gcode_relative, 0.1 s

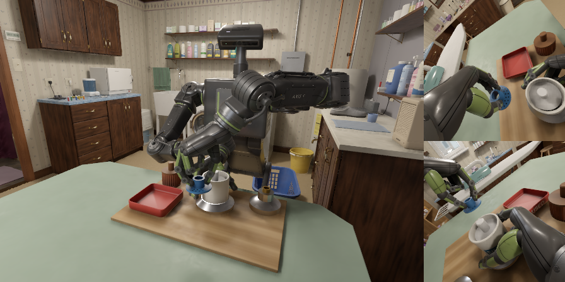R 509 75 52, 68 61 -42, 67 -75 0, 94, tips 15 -8 124, 24 101 126, 6 101 125, -10 41 66, -21 39 60. L 604 70 127, 0 1 -100, -33 95 1, 18, tips 15 -30 124, 24 -64 125, 5 -63 125, -10 -40 58, -21 -41 53. Base. Camera 1017 256 355, -89 -34 -29, -36 93 2

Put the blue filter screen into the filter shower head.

T1 G91 G1 X0.0 Y0.0 Z0.0 A0.0 B0.0 C0.0 S94.2
T2 G91 G1 X-15.8 Y1.0 Z6.1 A0.0 B0.0 C-2.2 S3.3
